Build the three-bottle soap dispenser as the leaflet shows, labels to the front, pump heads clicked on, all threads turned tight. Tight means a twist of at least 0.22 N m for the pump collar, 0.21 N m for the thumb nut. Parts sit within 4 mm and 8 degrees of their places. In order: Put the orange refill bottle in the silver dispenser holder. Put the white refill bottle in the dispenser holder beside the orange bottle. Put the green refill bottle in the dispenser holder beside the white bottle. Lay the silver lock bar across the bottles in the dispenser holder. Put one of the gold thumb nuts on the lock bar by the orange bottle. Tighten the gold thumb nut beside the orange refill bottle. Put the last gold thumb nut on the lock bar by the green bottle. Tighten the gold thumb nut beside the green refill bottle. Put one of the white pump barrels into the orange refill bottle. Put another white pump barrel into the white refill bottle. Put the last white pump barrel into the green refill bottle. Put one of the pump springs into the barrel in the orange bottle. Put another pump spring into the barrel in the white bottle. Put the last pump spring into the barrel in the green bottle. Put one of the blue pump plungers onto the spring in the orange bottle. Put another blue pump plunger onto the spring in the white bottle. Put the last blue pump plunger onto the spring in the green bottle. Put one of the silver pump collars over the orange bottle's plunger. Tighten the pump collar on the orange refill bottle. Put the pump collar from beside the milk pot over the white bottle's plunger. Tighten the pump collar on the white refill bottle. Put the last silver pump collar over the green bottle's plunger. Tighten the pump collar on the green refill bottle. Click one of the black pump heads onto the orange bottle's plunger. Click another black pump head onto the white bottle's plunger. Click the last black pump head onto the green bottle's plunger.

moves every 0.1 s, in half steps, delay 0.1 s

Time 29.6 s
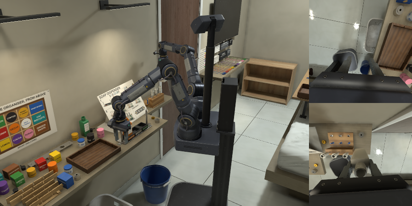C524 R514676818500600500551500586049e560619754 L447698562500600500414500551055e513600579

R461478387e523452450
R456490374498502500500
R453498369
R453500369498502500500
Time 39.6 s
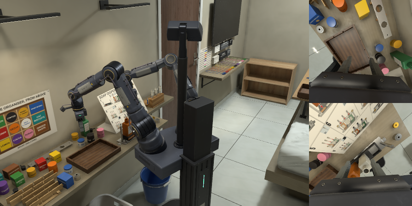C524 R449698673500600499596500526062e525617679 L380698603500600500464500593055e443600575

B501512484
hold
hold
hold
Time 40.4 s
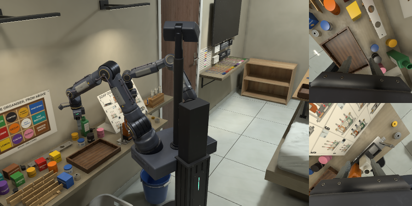C524 R449698674500600499597500522062e525617676 L377699607500600500468500595055e437600577

R519498506500504500493 L501498513500508500517
R539498517500510500500 L497498532500518500500
R569500531500520500500 L493498562500532500500
R595500541500528500500 L489498588500546500500
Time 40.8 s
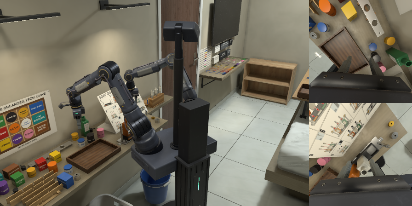C524 R454698676500600500598500518055e527616676 L376698611500600500476500597055e437600578

R616500552500534500500 L486498612500558500500
R625498556500538500500 L483500625500566502500
R629498557500538500500e601472485 L481500633502572502500
R625500556500538500500 L482500631502570500500
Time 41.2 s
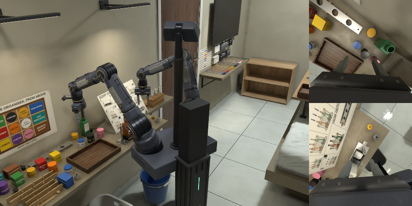C524 R477698687500600500600500493055e545609675 L372699634500600499518501598072e431606591

R627500556500538500500 L484502621502564500500
R627498556500538500500 L486510601500554500500
R625498554500536500500 L491522559500534502500
R627500554500538498500 L496532528502516500500
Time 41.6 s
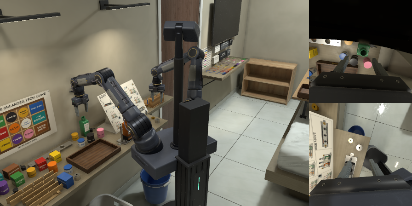C524 R502698699499600500595501467055e564604669 L369700657500600499557500582072e425617605

R627500554500538498500 L499526506502504500500
R621498553500536500500
R616498552500534500500
R608500548500532498500
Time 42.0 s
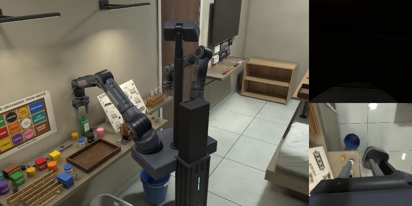C524 R527698710499600500583501444055e574601661 L368704659500600500560500580072e423621608

R580500536500524498500
R552500524500516498500
R527498510500508500500
R510498502
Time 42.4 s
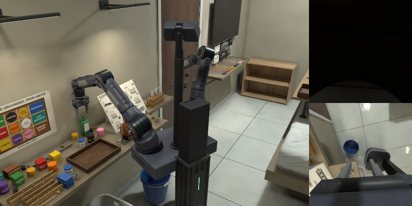C524 R542698717500600500573500432055e577601658 L368704660500600500560500580072e423621608

hold
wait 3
R499500496
hold
hold
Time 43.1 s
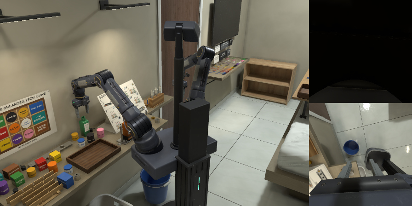C524 R542698717500600500573500431055e577601658 L368704660500600500560500580072e423621608

R500498498
hold
L502502498
R500498498 L500516498500502500500
L500534498
L499552496
